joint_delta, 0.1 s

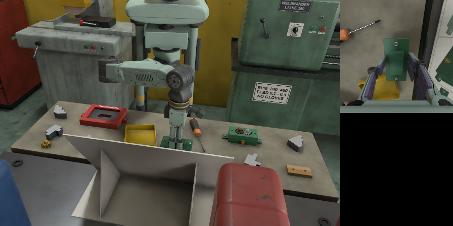R joints 43 105 -76 94 -74 103 -25, 734 50 977, 0 0 -100, 98 -18 0, 54. Torso joints 617. Base. Camera 1521 4 1594, -84 2 -54, 0 100 3

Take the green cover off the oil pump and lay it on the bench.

R509477477525477476504491 B500500500
